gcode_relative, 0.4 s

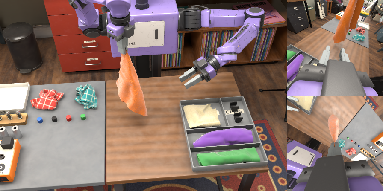R 475 -100 402, 0 0 -100, 73 -69 0, 2. L 464 146 201, 32 -87 -38, -94 -35 0, 34. Base. Camera 1461 -80 1177, -69 4 -72, 8 100 -2

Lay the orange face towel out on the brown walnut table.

T1 G91 G1 X-0.3 Y0.2 Z-0.1 A0.1 B-0.2 C-16.2 S2.9
T2 G91 G1 X-3.2 Y-8.6 Z-2.1 A-1.0 B0.0 C-0.5 S33.8
